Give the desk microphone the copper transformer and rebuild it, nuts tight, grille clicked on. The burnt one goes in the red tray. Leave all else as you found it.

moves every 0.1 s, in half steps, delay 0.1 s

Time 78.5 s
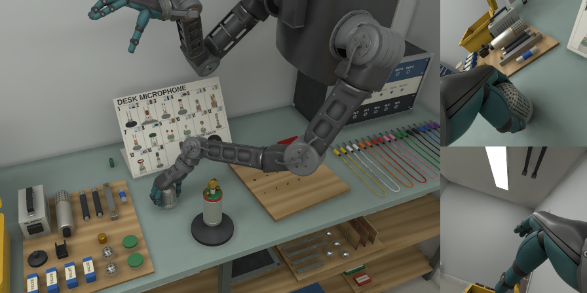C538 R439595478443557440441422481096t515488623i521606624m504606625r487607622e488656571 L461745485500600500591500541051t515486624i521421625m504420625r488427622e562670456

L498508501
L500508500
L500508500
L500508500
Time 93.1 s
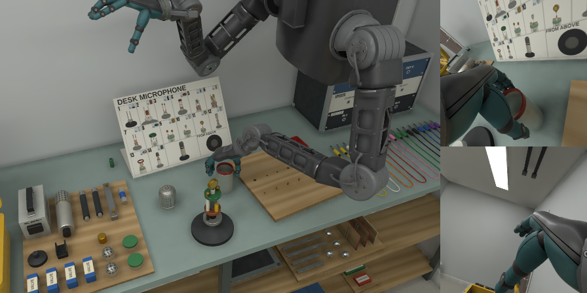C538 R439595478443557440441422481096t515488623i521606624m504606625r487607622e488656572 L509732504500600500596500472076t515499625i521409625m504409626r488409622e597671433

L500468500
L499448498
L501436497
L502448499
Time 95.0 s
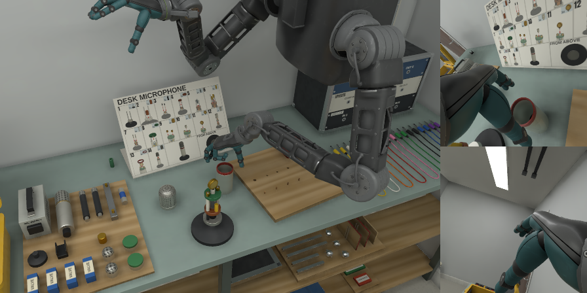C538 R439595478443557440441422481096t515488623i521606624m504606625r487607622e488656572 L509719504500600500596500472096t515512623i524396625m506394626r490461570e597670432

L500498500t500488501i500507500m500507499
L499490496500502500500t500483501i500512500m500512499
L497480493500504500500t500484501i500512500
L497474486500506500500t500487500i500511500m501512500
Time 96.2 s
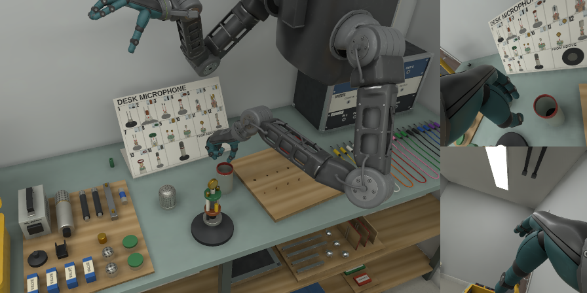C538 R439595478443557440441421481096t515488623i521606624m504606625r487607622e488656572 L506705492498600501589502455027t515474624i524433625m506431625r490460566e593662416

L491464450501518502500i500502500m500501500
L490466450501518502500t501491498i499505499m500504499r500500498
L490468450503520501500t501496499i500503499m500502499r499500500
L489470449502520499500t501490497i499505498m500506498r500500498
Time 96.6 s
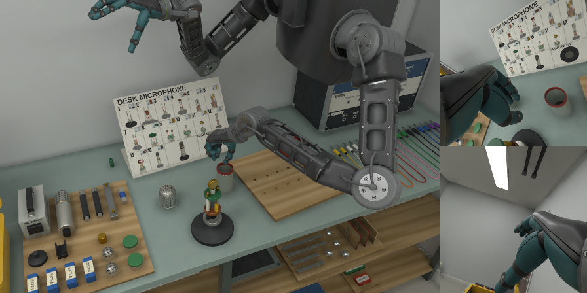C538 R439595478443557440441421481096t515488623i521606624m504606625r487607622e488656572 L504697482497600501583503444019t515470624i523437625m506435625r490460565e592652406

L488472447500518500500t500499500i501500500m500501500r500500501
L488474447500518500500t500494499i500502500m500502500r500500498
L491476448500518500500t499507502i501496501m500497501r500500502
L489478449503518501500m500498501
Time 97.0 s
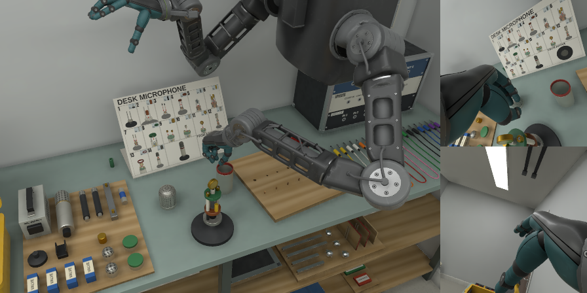C538 R439595478443557440441421481096t515488623i521606624m504606625r487607622e488656572 L502692471497600502575504434010t516464623i524440624m506438624r490460565e591643398

L490482452503516501500i500496501r500500502
L492488458500514500500
L493496464500510500500
L492504473500508500500
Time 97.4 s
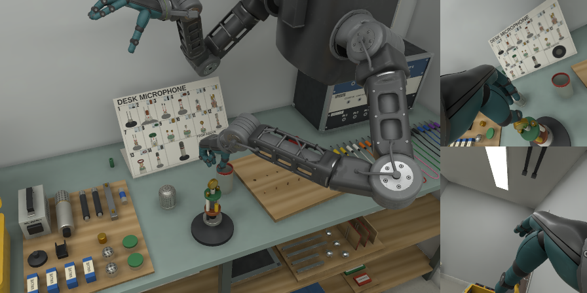C538 R439595478443557440441422481096t515488623i521606624m504606625r487607622e488656572 L500688461497600503567505426019t515470624i524436625m506436625r490460566e592636393

L494510479
L498512488500504500500
L500514494
L499514498
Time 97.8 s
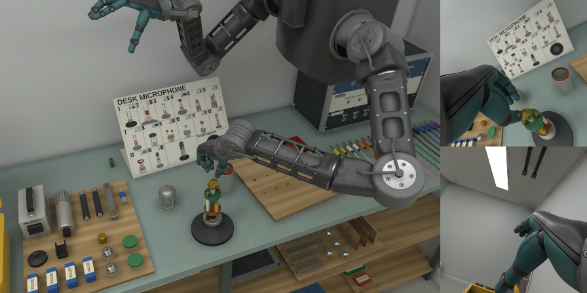C538 R439595478443557440441422481096t515488623i521606624m504606625r487607622e488656572 L499689457497600504564505423019t515470624i524436626m506436625r490460566e593635393

L500512500
hold
hold
hold
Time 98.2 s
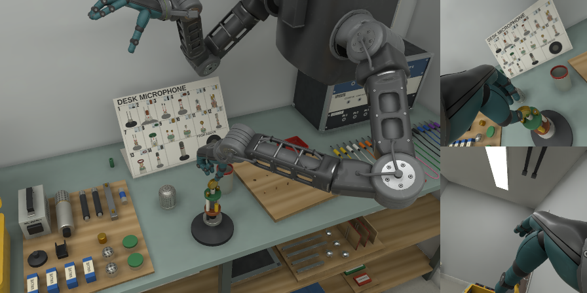C538 R439595478443557440441422481096t515488623i521606624m504606625r487607622e488656572 L499691457497600504563505423019t515470624i524436626m506436625r490460566e593636393

L497510499500498500500
L497522499
L498536501
L498540501500498500500
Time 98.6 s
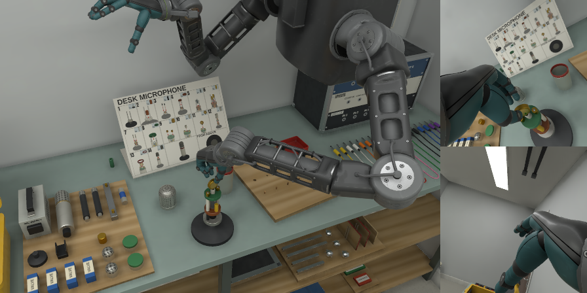C538 R439595478443557440441422481096t515488623i521606624m504606625r487607622e488656572 L499694456497600504564505423019t515470624i524436626m506436625r490460566e593637394

L498536501
L500524500
L500512500
hold
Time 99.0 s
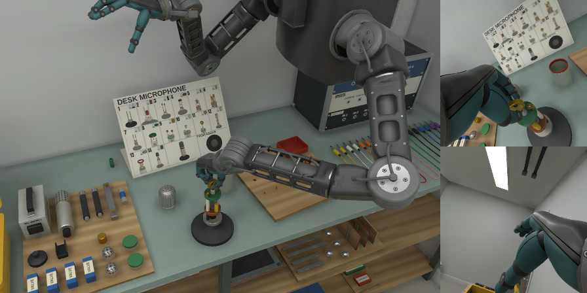C538 R439595478443557440441422481096t515488623i521606624m504606625r487607622e488656572 L499701457497600504564505424019t515470624i524436626m506436625r490460566e593639395

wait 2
L500500500t500495500i500505500m500505500
hold
Lt500495500i500506500m500505500
Lt500496500i500506500m500505500
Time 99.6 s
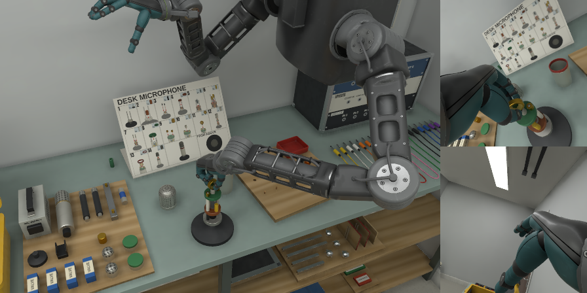C538 R439595478443557440441422481096t515488623i521606624m504606625r487607622e488656572 L499701457497600504564505424013t515467624i524439626m506440625r490460566e593639395

Lt500496500i500506500m500505500
Lt500501500i500501500m500502500
Lt501495498i499503498m500502498r500500499
Lt501489496i499505497m499504497r500500497
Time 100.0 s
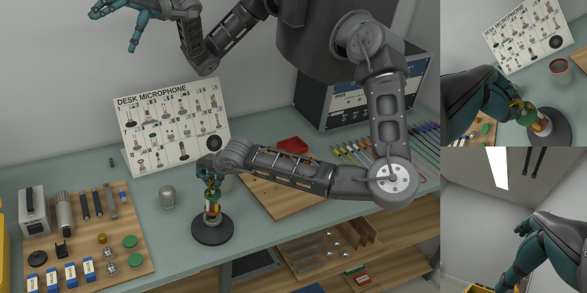C538 R438595478443557440441422481096t515488623i521606624m504606625r487607622e488656572 L498701457497600504564505424007t515466625i524443626m507443626r490460566e593639395

Lt502485495i499508497m499506497
Lr500500497
Lt501487496r500500497
hold
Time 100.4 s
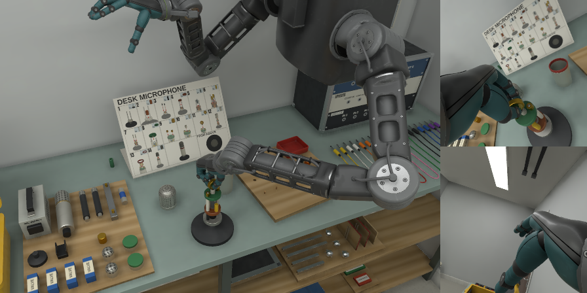C538 R439595478443557440441422481096t515488623i521606624m504606625r487607622e488656572 L498701457497600504564505424005t515464624i524444625m506443625r490460563e593639395

Lr500500497
hold
Li498507497r500499497
hold
L501500497
Lr500499498
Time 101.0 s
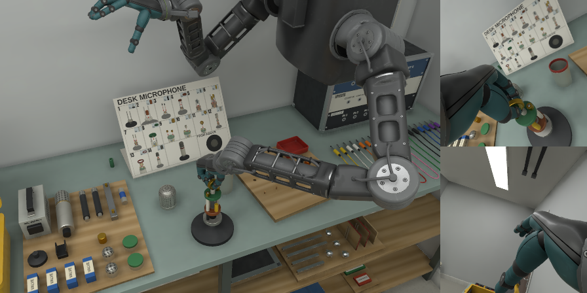C538 R439595478443557440441422481096t515488623i521606624m504606625r487607622e488656572 L499701457497600504564505424005t515464624i524444625m506443625r490459558e593639395

L503500497
L503500497
L503500497
hold
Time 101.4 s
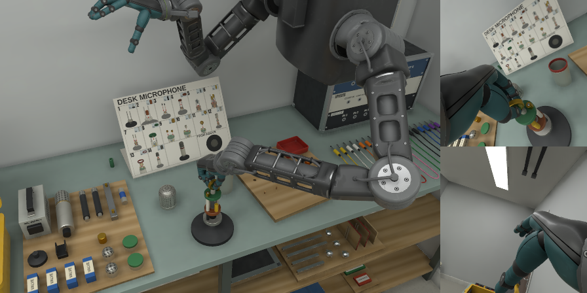C538 R439595478443557440441422481096t515488623i521606624m504606625r487607622e488656572 L499701456497600504564505424005t515464624i524444625m506443625r490458556e593639395

hold
hold
L498500501
L497498503
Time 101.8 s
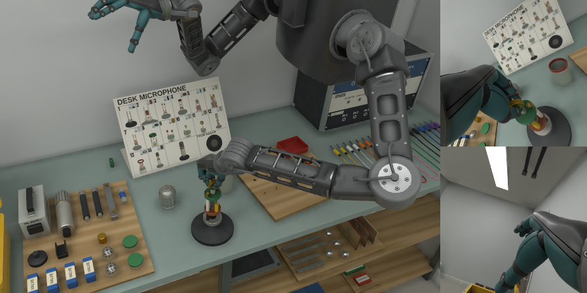C538 R438595478443557440441422481096t515488623i521606624m504606625r487607622e488656572 L499701456497600504564505424005t515464624i524444625m506443625r490458556e593639395

hold
L499500503
hold
hold
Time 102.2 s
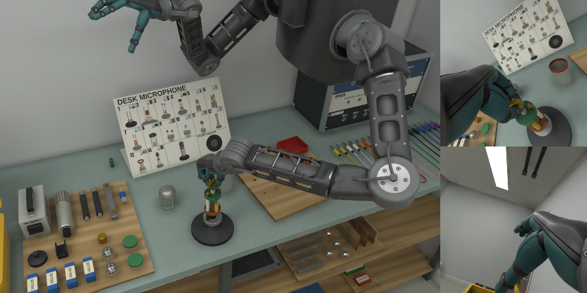C538 R439595478443557440441422481096t515488623i521606624m504606625r487607622e488656572 L499701456497600504564505424005t515464624i524444625m506443625r490458556e593639395

hold
L500484500
L500470500
L500456500
L505454507
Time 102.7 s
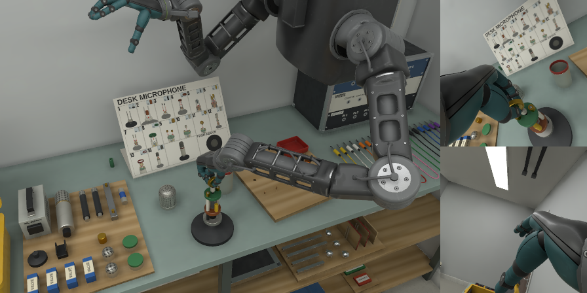C538 R439595478443557440441422481096t515488623i521606624m504606625r487607622e488656572 L498698457497600504564505424005t515464624i524444625m506443625r490458556e593638395

L514460520
L525472537
L540496560500498500500
L553518576
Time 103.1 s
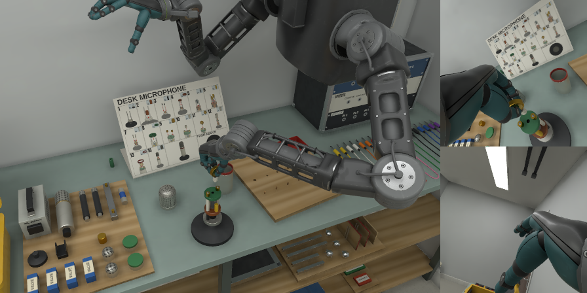C538 R439595478443557440441422481096t515488623i521606624m504606625r487607622e488656572 L501690460497600504564505424005t515464624i524444625m506443625r490458556e593636393

L558536583502496499500
L556546584
L552552581500496500500
L552554581
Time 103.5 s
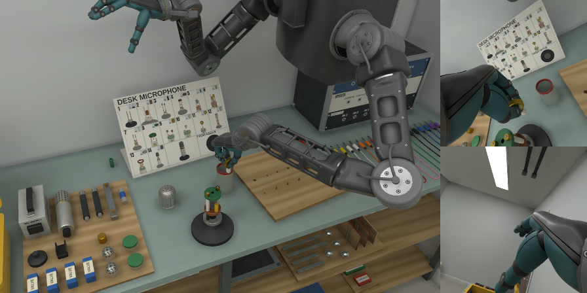C538 R439595478443557440441422481096t515488623i521606624m504606625r487607622e488656572 L512696476497600504566505425005t515464624i524444625m506443625r490458556e597643398

L553558576501496502500
L550562575
L550566575500496500500
L547568572
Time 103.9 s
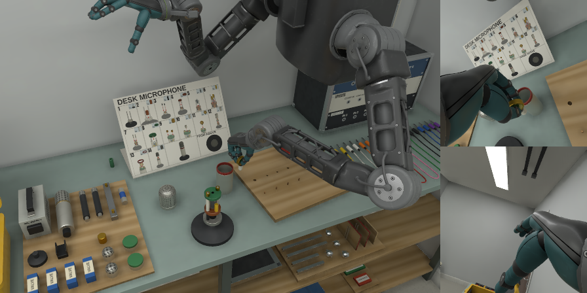C538 R439595478443557440441422481096t515488623i521606624m504606625r487607622e488656572 L524710494496600504568505427005t515464624i524444625m506443625r490458556e603655409

L546570570500496500500
L544574564
L536572555
L526566539500498500500
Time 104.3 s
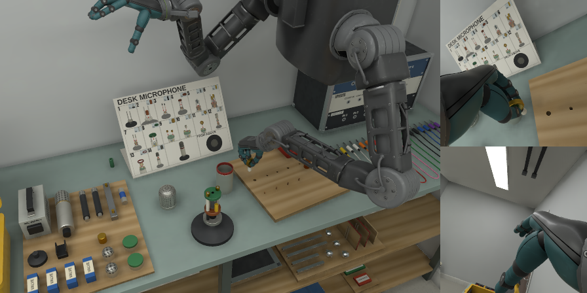C538 R439595478443557440441422481096t515488623i521606624m504606625r487607622e488656572 L532722507497600504569505428005t515464624i524444625m506443625r490458556e607662418

L512548519
L505532507
L500516500
hold
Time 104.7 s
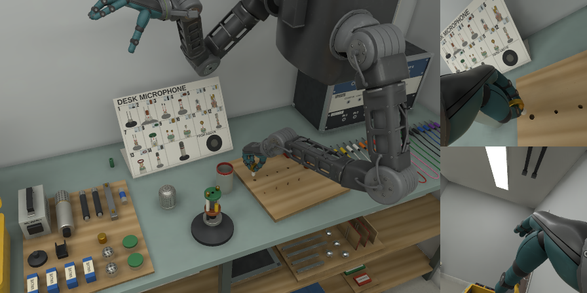C538 R439595478443557440441422481096t515488623i521606624m504606625r487607622e488656572 L536733512497600503570505429005t515464624i524444625m506443625r490458556e610665425

hold
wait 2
L504502499
L508504499497500499500
L511506500
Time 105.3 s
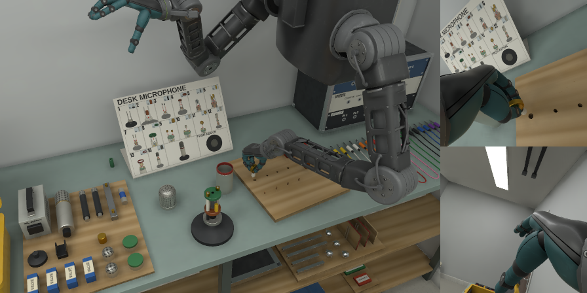C538 R439595478443557440441422481096t515488623i521606624m504606625r487607622e488656572 L536734512497600504570505429005t515464624i524444625m506443625r490458556e610665425

L507506502
L502508499
L499510498
L500508500
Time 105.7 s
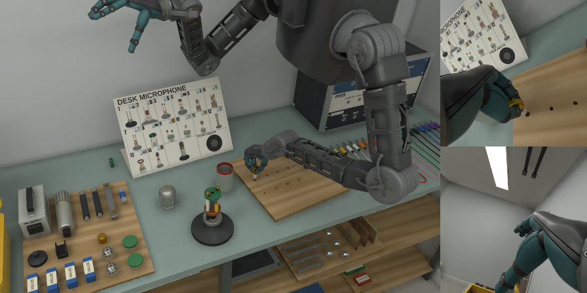C538 R439595478443557440441422481096t515488623i521606624m504606625r487607622e488656572 L538735512497600502570504429005t515464624i524444625m506443625r490458556e611665425

L501508502
L500508500
L500508500
L500506500
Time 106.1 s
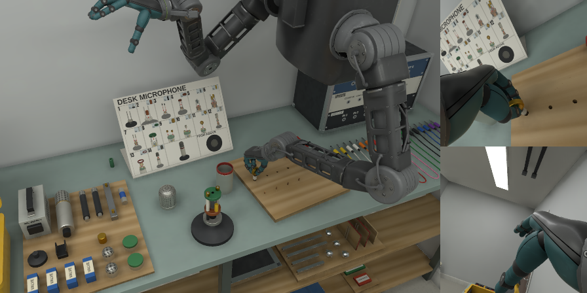C538 R439595478443557440441422481096t515488623i521606624m504606625r487607622e488656572 L538737512497600502570504429005t515464624i524444625m506443625r490458556e610665426

L500506500
hold
L500504500
L500506500
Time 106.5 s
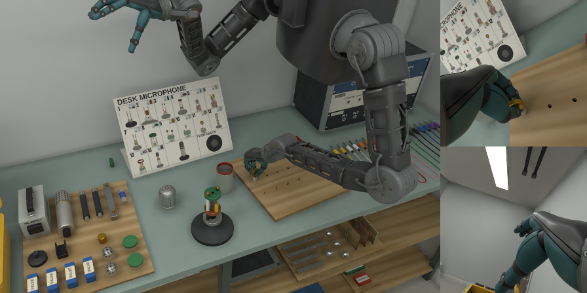C538 R439595478443557440441422481096t515488623i521606624m504606625r487607622e488656572 L538738512497600502570504429005t515464624i524444625m506443625r490458556e610665426

L500508500
L500506500
L500500500
hold
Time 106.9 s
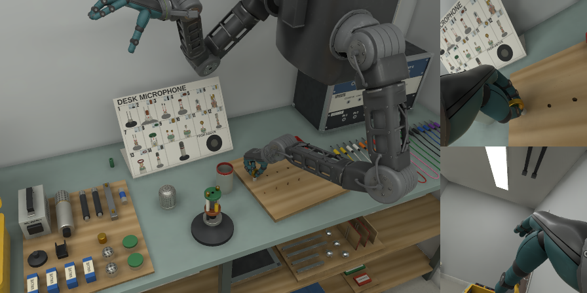C538 R439595478443557440441422481096t515488623i521606624m504606625r487607622e488656572 L537739512497600503570504428005t515464624i524444625m506443625r490458556e610666426

hold
hold
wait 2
Lt502488496i498506498m500506497r500499500
Lt501495498i499503499m500503498
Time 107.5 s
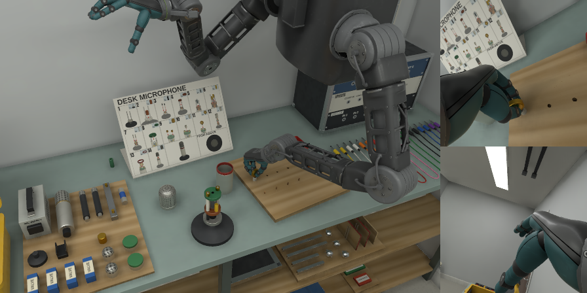C538 R439595478443557440441422481096t515488623i521606624m504606625r487607622e488656572 L537739512497600502570504429005t515464624i524444625m506443625r490458556e610666426

Lt500501500i500499500m500499500r500501500
Lt500503500i501498500m500497500r500501500
Lt500504500i501495500m500495500
Lt500505500i500494500m500494500r500501503
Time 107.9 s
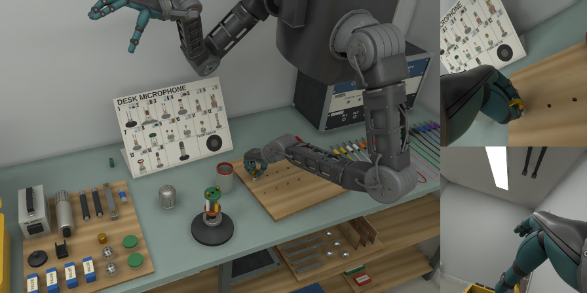C538 R439595478443557440441422481096t515488623i521606624m504606625r487607622e488656572 L537739512497600502570504429010t515466624i524442625m506441625r490458556e610666426

Lr500501505
Lt500502500r500500507
Lr500501506
L500488500r500501505
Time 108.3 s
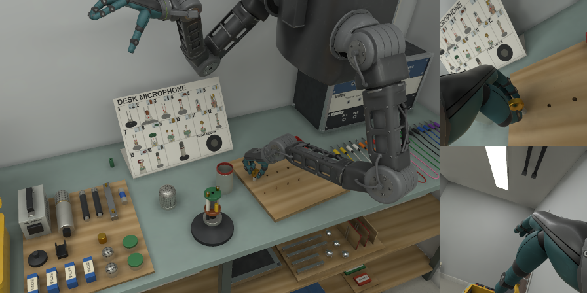C538 R439595478443557440441422481096t515488623i521606624m504606625r487607622e488656572 L537739512497600502570504429019t515470624i524436625m506436625r490459563e610666426

L500474500
L499452496
L495434493500502500500
L486420480500508500500
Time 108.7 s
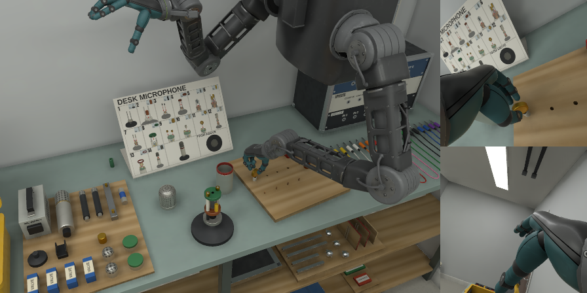C538 R439595478443557440441422481096t515488623i521606624m504606625r487607622e488656572 L537732512497600502570504428019t515470624i524436625m506436625r490460566e611665425

L472418461499516498500
L459424443497520499500
L451434433497522499500
L449442428499522498500
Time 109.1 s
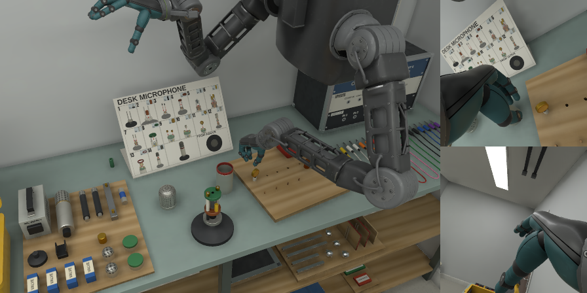C538 R438595478443557440441421481096t515488623i521606624m504606625r487607622e488656572 L531717503497600502562503421019t515470624i524436625m506436625r490460566e604660415

L445448425499522498500
L444452421499522498500
L442458422499522498500
L441460420499522498500
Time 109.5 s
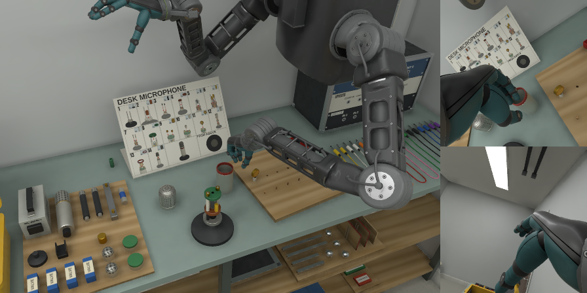C538 R439595478443557440441421481096t515488623i521606624m504606625r487607622e488656572 L518705485498600501547502412019t515470624i524436625m506436625r490460566e592646400

L441464420499520498500
L441468418499520498500
L438474417499522498500
L438480417499522498500
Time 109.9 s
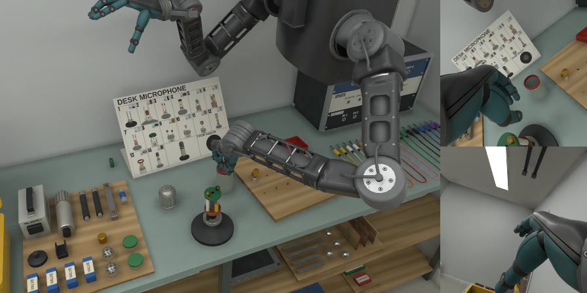C538 R439595478443557440441421481096t515488623i521606624m504606625r487607622e488656572 L507699470499600501536501407019t515470624i524436625m506436625r490460566e587640396

L439486420500520500500
L451500435500516500500
L466514455498510501500
L482522475
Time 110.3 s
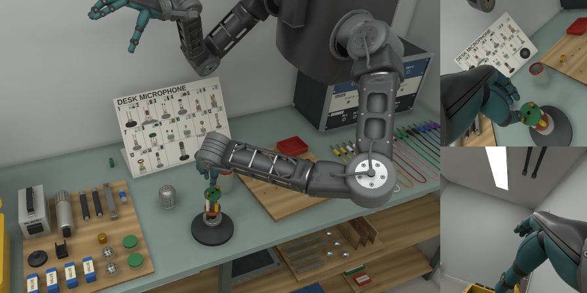C538 R438595478443557440441421481096t515488623i521606624m504606625r487607622e488656572 L496697456500600501523501403019t515470624i524436625m506436625r490460566e581638395

L495524491
L499518498
hold
hold
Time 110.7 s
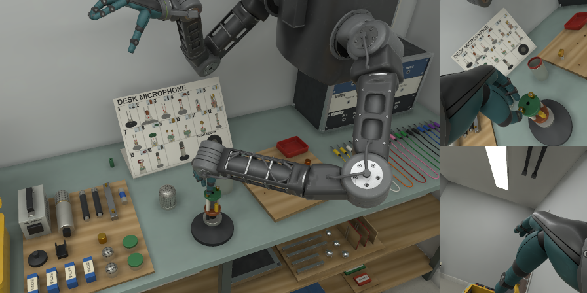C538 R439595478443557440441422481096t515488623i521606624m504606625r487607622e488656572 L495701453500600500523500403019t515470624i524436625m506436625r490460566e579639397

hold
L501510502
L499522503499500498500
L499526503
L498522501
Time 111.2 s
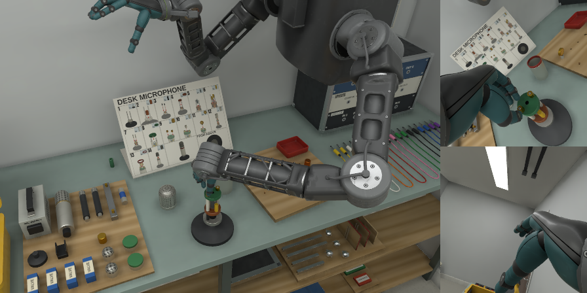C538 R439595478443557440441422481096t515488623i521606624m504606625r487607622e488656572 L495704454500600500523500403019t515470624i524436625m506436625r490460566e578640398

L499514498
hold
hold
hold
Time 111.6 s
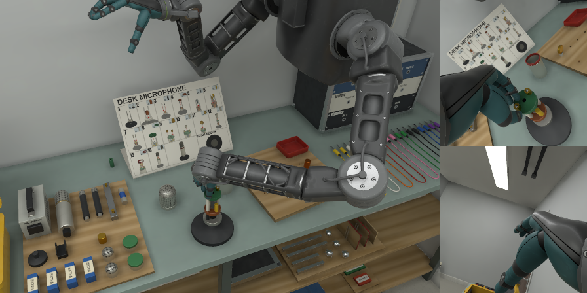C538 R439595478443557440441422481096t515488623i521606624m504606625r487607622e488656572 L495706454500600500523500403019t515470624i524436625m506436625r490460566e578641398

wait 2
L500502500
hold
L500504500
hold
L500504500
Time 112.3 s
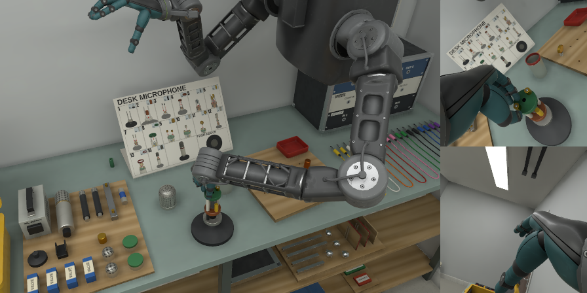C538 R439595478443557440441422481096t515488623i521606624m504606625r487607622e488656572 L495707454500600500523500403019t515470624i524436625m506436625r490460566e578641398

hold
hold
L500500500
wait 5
L502498499
hold
hold
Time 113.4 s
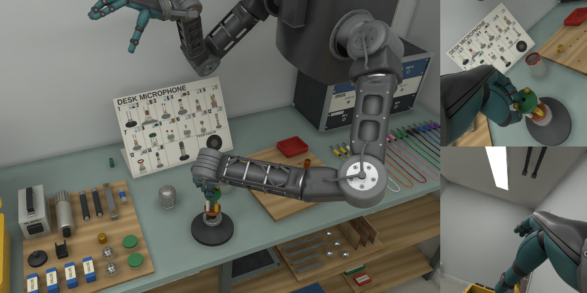C538 R439595478443557440441422481096t515488623i521606624m504606625r487607622e488656572 L495707454500600500523500403019t515470624i524437625m506436625r490460566e578641398

hold
Lt500496500i500504500m500504500
hold
Lt500496500i500505500m500504500
Lt500496500i500505500m500504500
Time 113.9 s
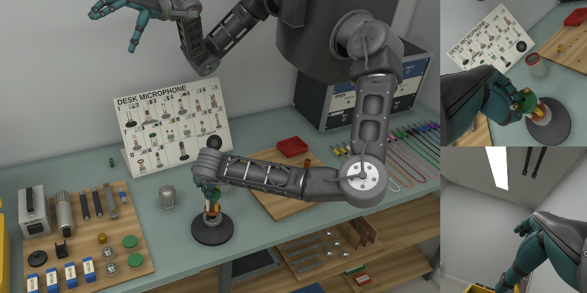C538 R439595478443557440441422481096t515488623i521606624m504606625r487607622e488656572 L495707454500600500523500403014t515468624i524439625m506439625r490460566e578641398

Li500505500m500504500
Lt500496500i500505500m500504500
Lt500501500i500505500m500505500
Li499500500
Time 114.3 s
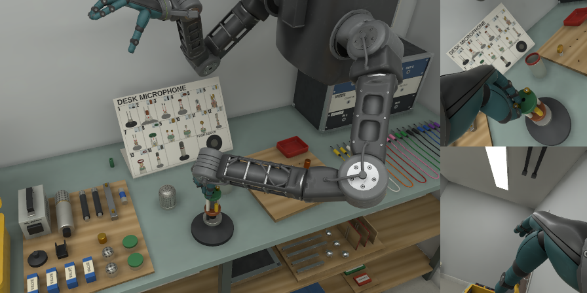C538 R439595478443557440441422481096t515488623i521606624m504606625r487607622e488656572 L495707454500600500523500403007t515465624i524444626m506443625r490460566e578641398

Lm500505500
Lt501495499i499504499m500500499
Lt501490498i499507498m500502498r500499498
Lt501492498i499506498r500500497
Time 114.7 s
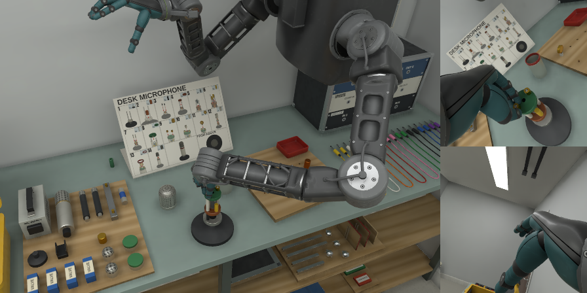C538 R439595478443557440441422481096t515488623i521606624m504606625r487607622e488656572 L495707454500600500523500403006t515466624i523444626m506446626r490460566e578641398

L499500498502492499500t500492498m500503498
L502500499500456500500i499506498r500500497
L502500499500418500500t501492498r500500497e568510498
L503500501501400502500e586536516
